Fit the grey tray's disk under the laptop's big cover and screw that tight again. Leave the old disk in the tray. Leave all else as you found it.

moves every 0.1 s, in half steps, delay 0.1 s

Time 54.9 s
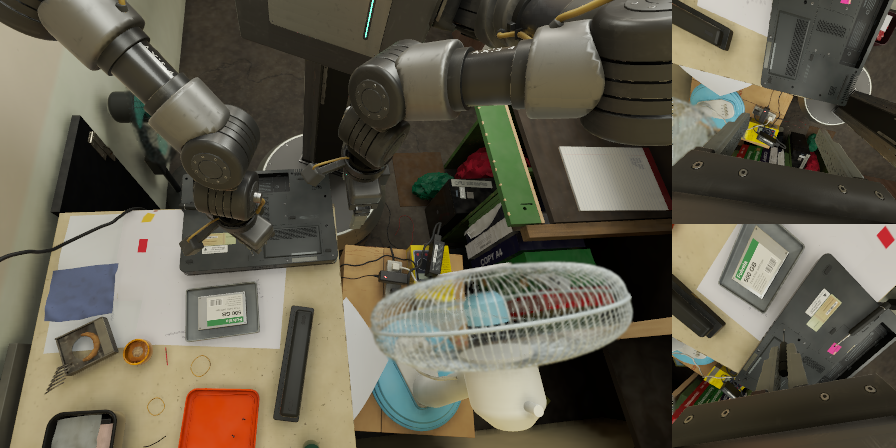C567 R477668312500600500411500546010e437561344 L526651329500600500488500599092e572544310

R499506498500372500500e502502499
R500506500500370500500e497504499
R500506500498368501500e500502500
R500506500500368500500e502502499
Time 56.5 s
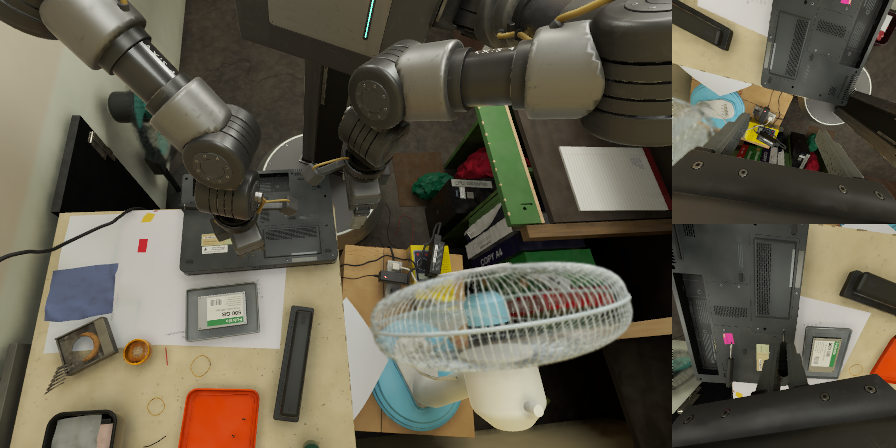C567 R477668312500600500542500409010e438561344 L526651328500600500488500599092e572544310

R500496500500596500500
R500500500500624500500
R500500500500628500500
R500500500500628500500
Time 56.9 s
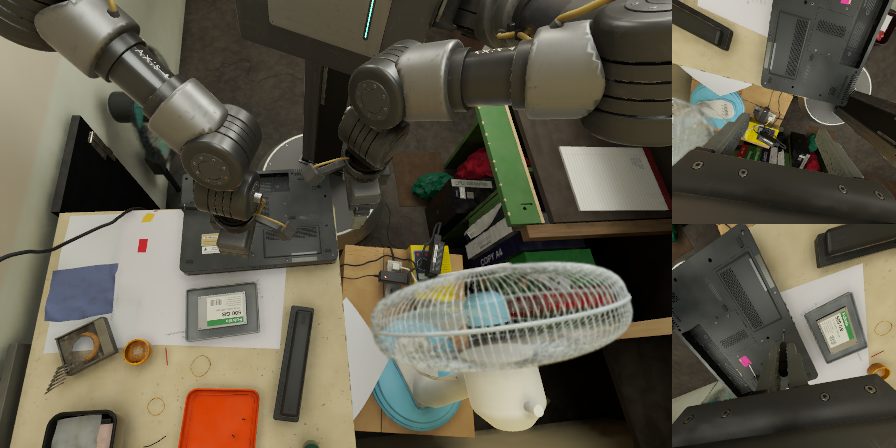C567 R477667312500600500466500406010e434566343 L526651328500600500488500599092e572544310

R500500500498626501500e483526497
R500500500498628501500
R498500501500630500500
R498500501500628500500e490522498
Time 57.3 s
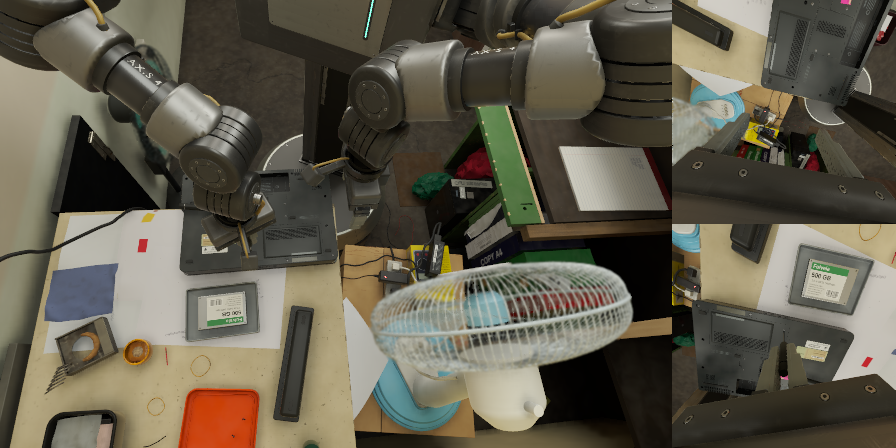C567 R477667312500600500410500456010e431571342 L526651328500600500488500599092e572544310

R498500501500630500500
R501500502500630500500e497508499
R500500500500628500500
R500500500501628502500e506494499
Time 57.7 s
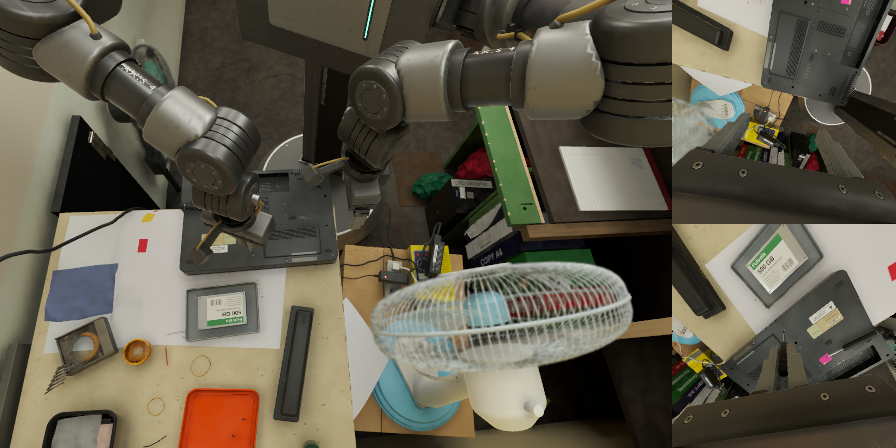C567 R477667312500600500416500554010e429575342 L526651328500600500488500599092e572544310

R500500500500628500500
R500498500500628500500e503492501
R499500503500628500500
R501500502500628500500e503492501
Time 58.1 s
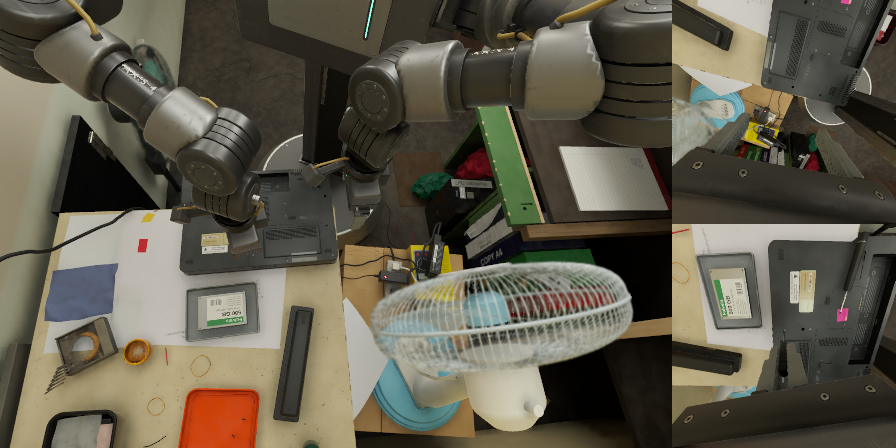C567 R477667312500600500478500597010e429575342 L526651328500600500488500599092e572544310

R501502502500630500500
R500498500500628500500e503492501
R500500500500628500500e500500500
R500498500500628500500e503492501
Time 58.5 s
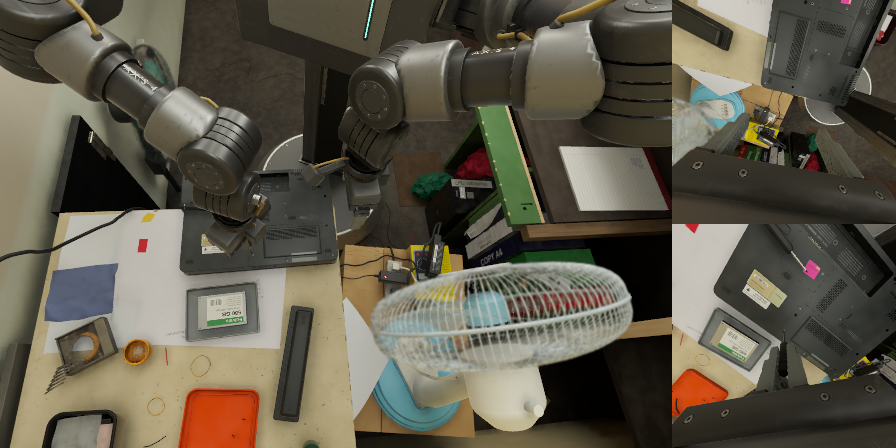C567 R477667312500600500570500571010e429574342 L526651328500600500488500599092e572544310

R501502502500622500500
R500504500500578500500e497506499
R500508500500534500500
hold
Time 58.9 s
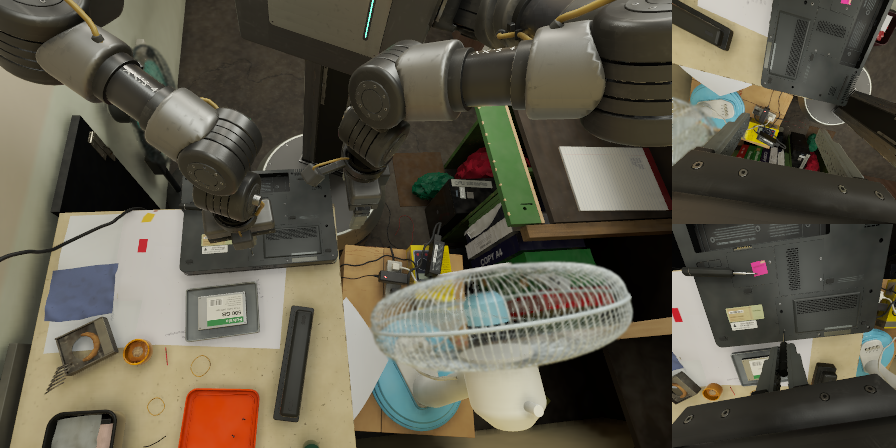C567 R477668312500600500598500522010e429576342 L526651328500600500488500599092e572544310

hold
hold
R498506501500448500500
R498506501500398500500
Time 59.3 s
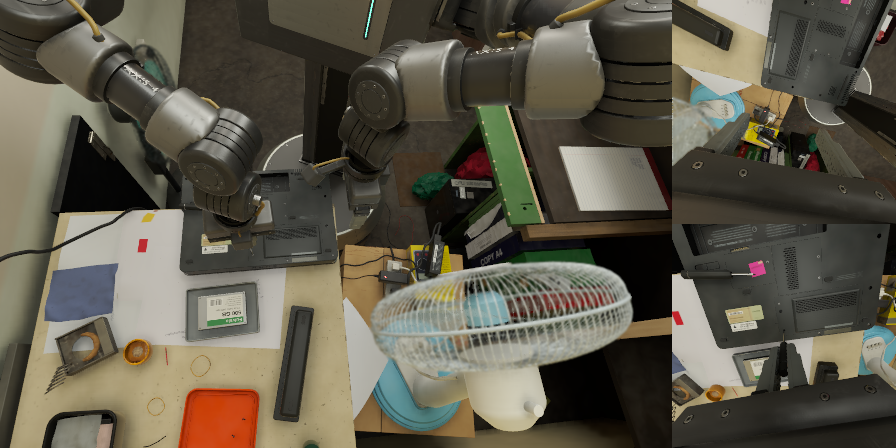C567 R477668312500600500595500530010e429575342 L526651329500600500488500599092e572544310

R498506501500372500500e512472503
R498506501500370500500
R500506500501370502500
R500506500501368502500
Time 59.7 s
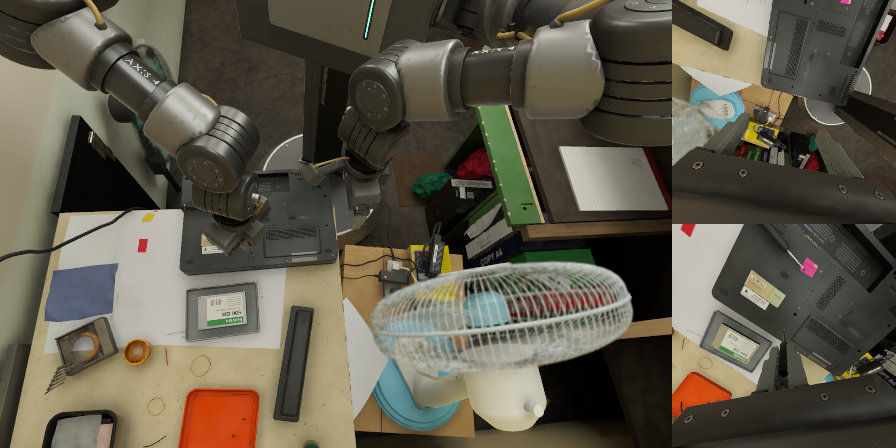C567 R477668312501600500537500593010e431569342 L526651329500600500488500599092e572544310

R500504500501370502500e523470503
R498504501500370500500
R498504501500368500500
R497504499500370500500e524474505
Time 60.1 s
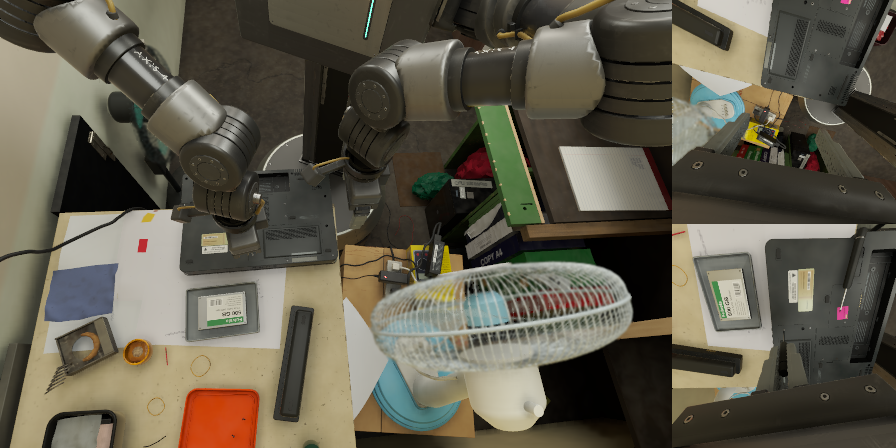C567 R477668312500600500450500587010e435564343 L526651329500600500488500599092e572544310

R499504498500370500500e517482503
R500504500498370501500e511496500
R500504500498372501500e504502498
R500504500498370501500e502502499
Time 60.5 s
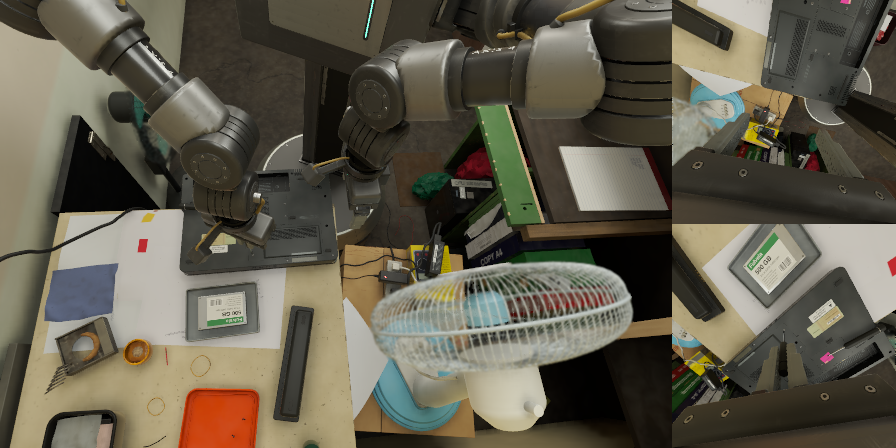C567 R477668312500600500403500525010e437561344 L526651329500600500488500599092e572544310

R499504498500372500500
R499504498500370500500e499504498
R500504500500372500500
R500504500500370500500e497504499
